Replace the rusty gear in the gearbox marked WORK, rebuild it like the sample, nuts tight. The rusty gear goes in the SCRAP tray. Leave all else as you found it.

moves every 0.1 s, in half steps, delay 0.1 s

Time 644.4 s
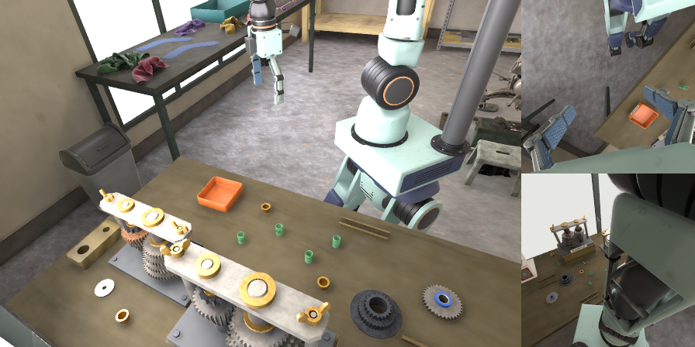C540 R499609469500600500538500407138e573502441

hold
E510500
E535500
E565500
E586501
E586501
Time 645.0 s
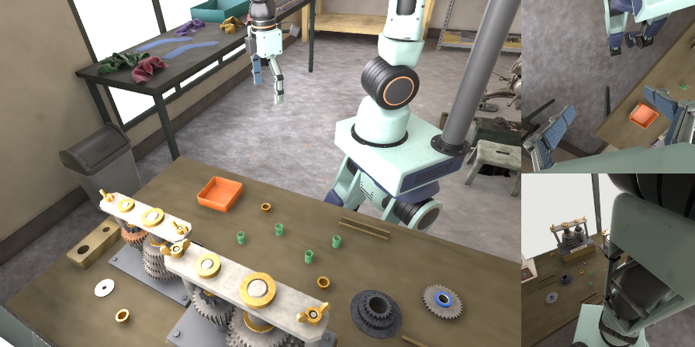C540 R499609469500600500538500407138e573502441

E565501
hold
hold
hold
hold
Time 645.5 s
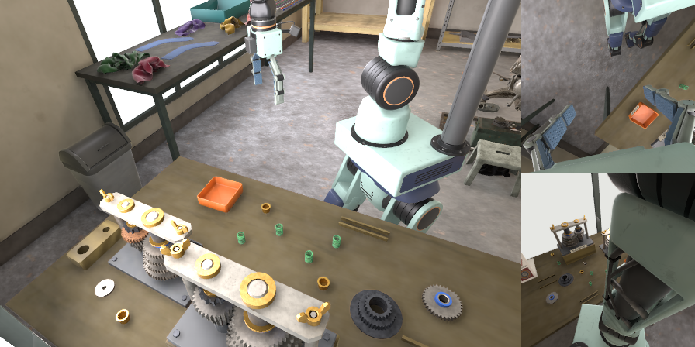C540 R499609469500600500538500407138e573502441

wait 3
B500499501
B501496505
B502492511
B502487516
B503483521
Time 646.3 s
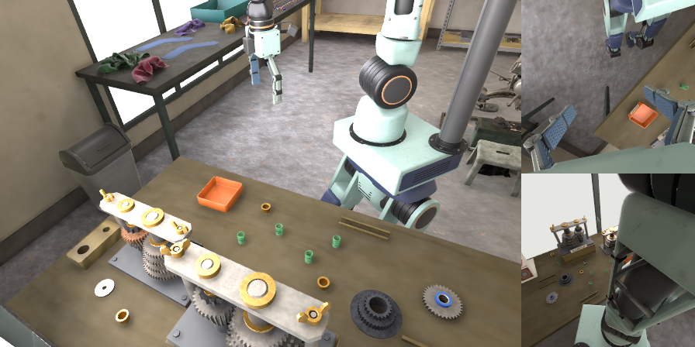C540 R496609469500600500541500409138e572502443

B504479525
B505476529
B506473534
B507470538
B507468540
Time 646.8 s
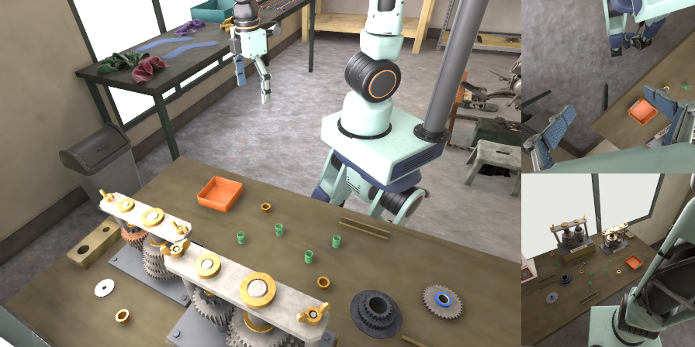C540 R485609471500600500551500414138e563502453

B507466543
B508465545
B508463547
B508462548
B508462547
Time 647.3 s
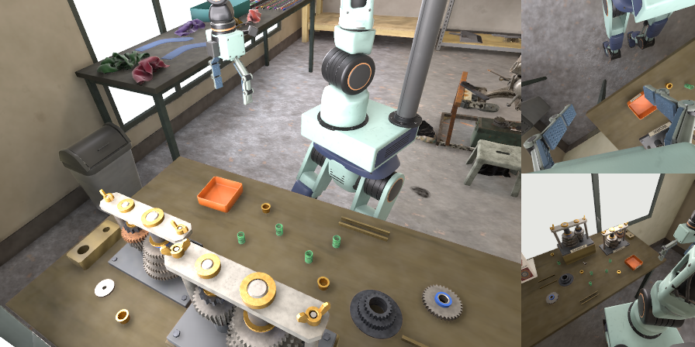C540 R469609470500600500565500424138e549502466

B509463547
B509463547
B508464545
B507466542
B507468541
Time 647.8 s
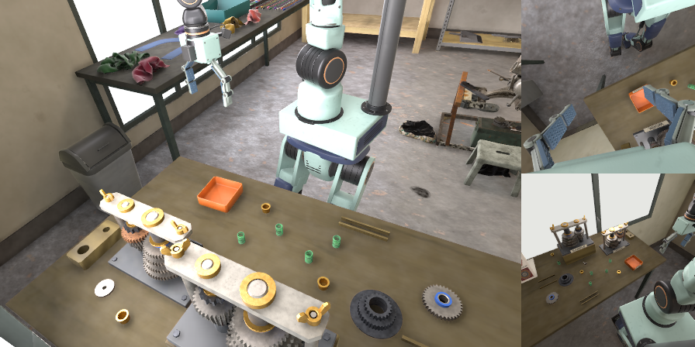C540 R453609466500600500577500436138e532502476

B507471537
B506473534
B505476530
B504480525
B503484521
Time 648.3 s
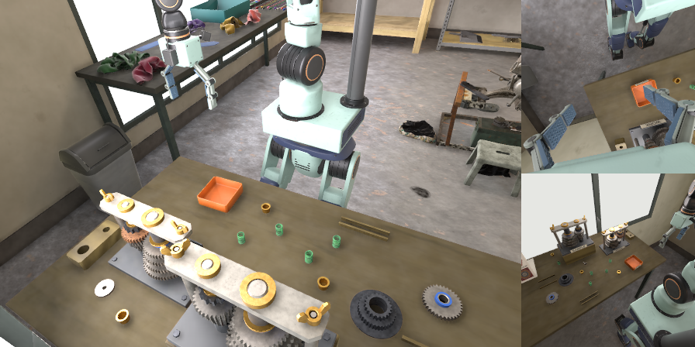C540 R442609462500600500584500446138e520502481

B502488516
B501491511
hold
hold
hold
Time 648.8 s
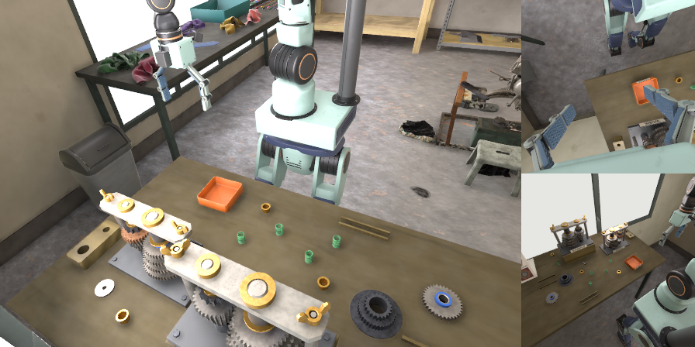C540 R440609460500600500586500449138e516502483

hold
hold
R495496489500508500500
R489490479500516500500
R484486468500526500500
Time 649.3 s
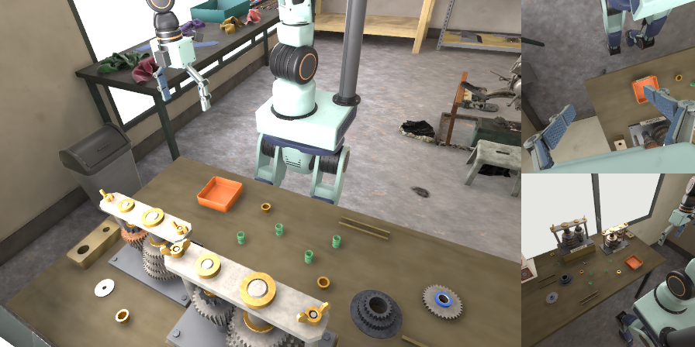C540 R439608458500600500583500444138e515502482

R479482459500532500500
R479480455500536500500
R479480455500536500500
R477480456498536501500
R477480456498536501500
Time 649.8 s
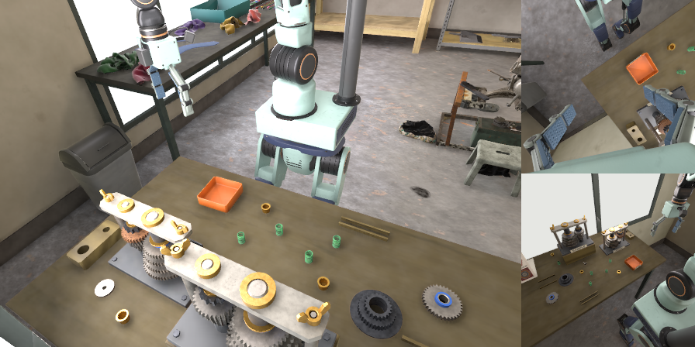C540 R433603447500600500560500420138e510503476

R476480454500534500500
R477480456500534500500
R477482456500534500500
R477480456498536501500
R477480456498536501500
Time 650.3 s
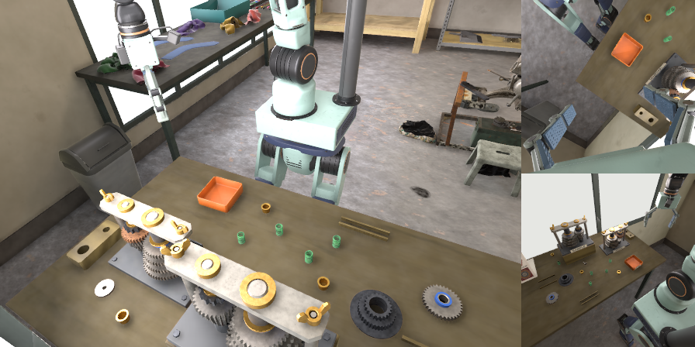C540 R426598434500600500531500405138e504504468

R478480457500534500500
R477480456500534500500
R477482456498534501500
R482486464498528501500
R487488475500520500500
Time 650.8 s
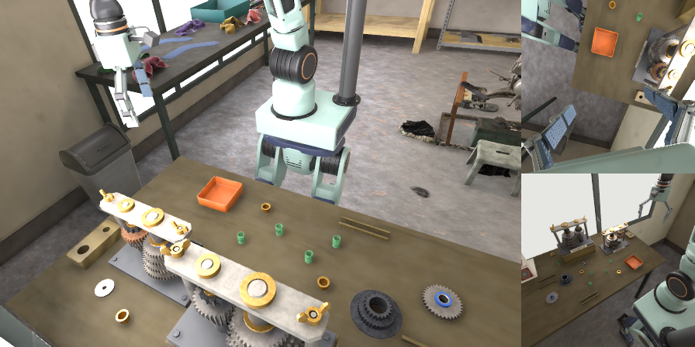C540 R421593423500600500500500400138e499506461

R494494488500510500500
hold
R500500500
hold
R499500498500502500460
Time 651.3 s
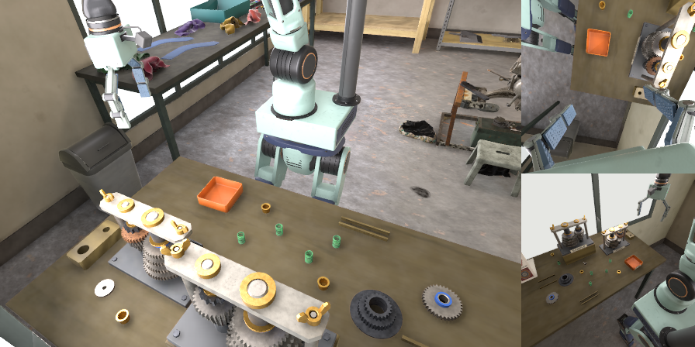C540 R420592421500600500495500400138e498507459

R496504488500504500460
R492510475498508501460
R484518452498514501460
R479526432500522500460
R473532417500526500460
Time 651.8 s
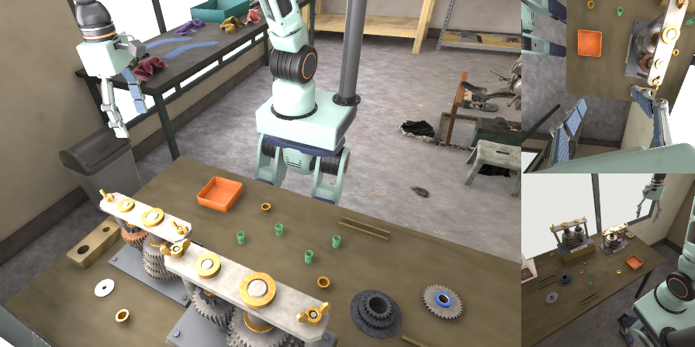C540 R417595412500600500484500401085e493510453

R471534409500528500460
R471532409500528500460
R472532411498528501500
R472532415498528501500
R477528424498524501500
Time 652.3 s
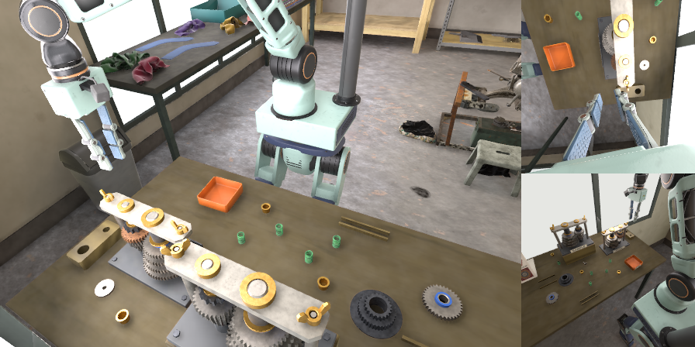C540 R409604388500600501459501409030e482523435

R482522444498518501500
R489512465498512501500
R494504485
hold
hold
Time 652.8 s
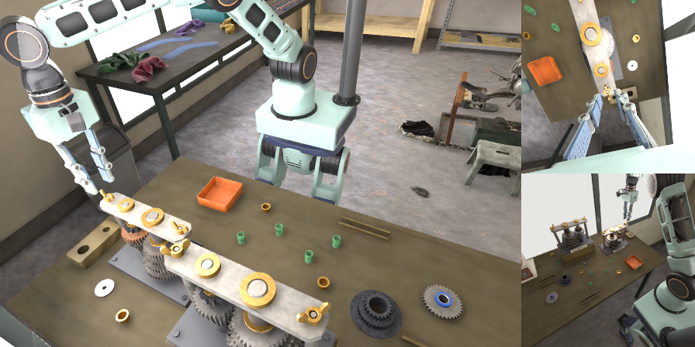C540 R406608379500600500450500413030e478530429

hold
R501510502
R502524504
R502538504
R500544500
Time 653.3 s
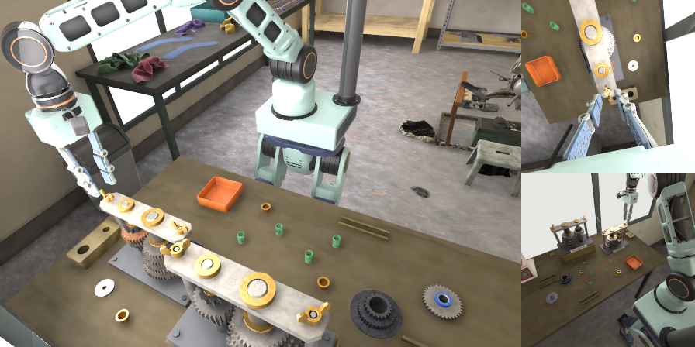C540 R406612380500600500450500413030e478530429

R502536499
R502522499
R500510500
hold
hold
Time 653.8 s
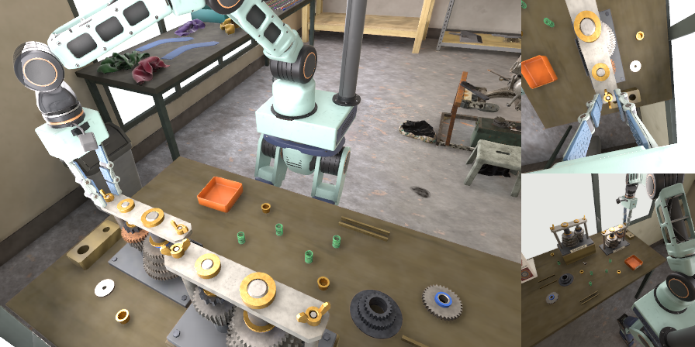C540 R406618379500600500450500413030e478531428

R501500502500500500470
hold
R500500500
hold
hold
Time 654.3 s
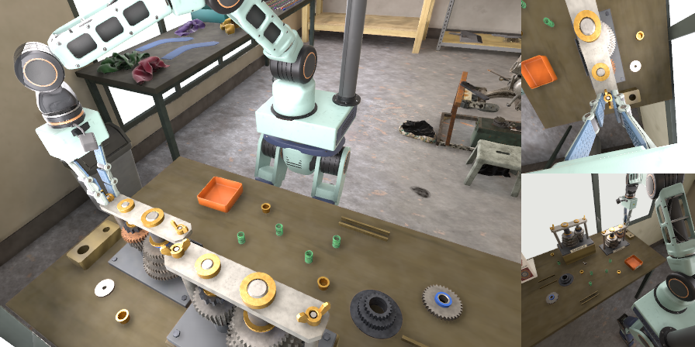C540 R406618380500600500450500413017e478530428

hold
hold
hold
R500498500500454500500
R500498500500408500500
R500498500500392500500
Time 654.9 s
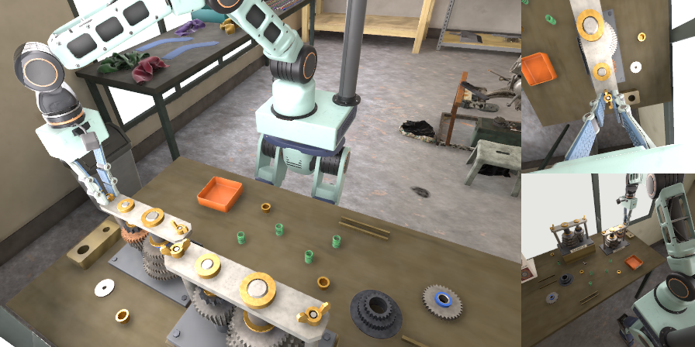C540 R406618380500600500471500404017e477530429

R500498500500390500500
R500498500500388500500
R500498500500396500500
R500498500500436500500
hold
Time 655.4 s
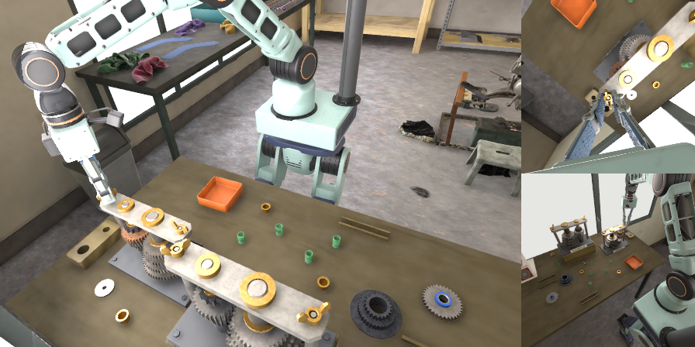C540 R406618380500600500563500422017e473529433

R500498500500496500500
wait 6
R500496500
hold
hold
R500496500500500500510
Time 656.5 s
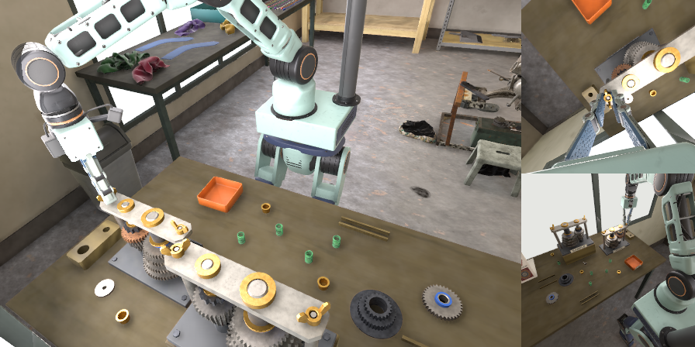C540 R406618380500600500566500425017e473529433

R500496500500500500509
hold
hold
R500494500
R501478502
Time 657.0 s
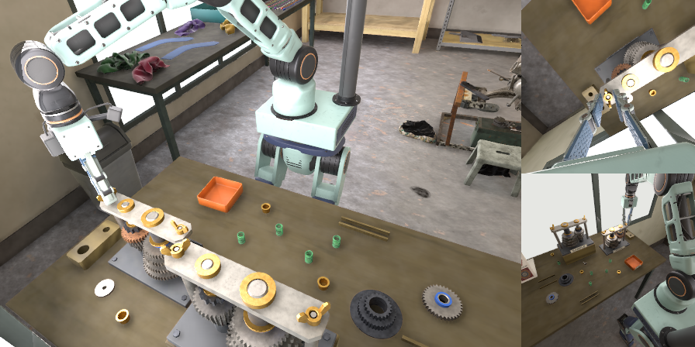C540 R406617379500600500566500425026e473529434

R496470506500500500474
R488476513
R481488519
R474498524
R479510520
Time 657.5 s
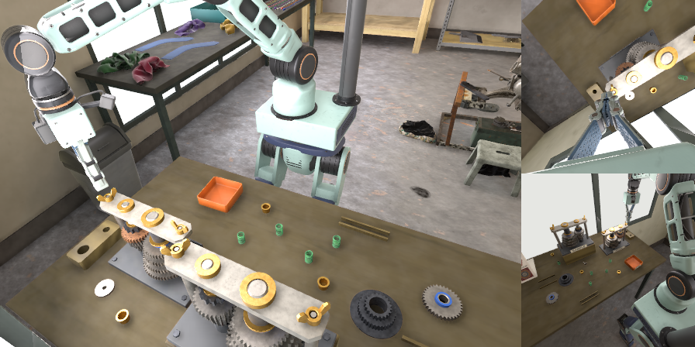C540 R403612383500600500566500425000e472529436

R490522507
R495522489500502500500
R488512468500504500500
R490502454501504502500
R506500450501504502500
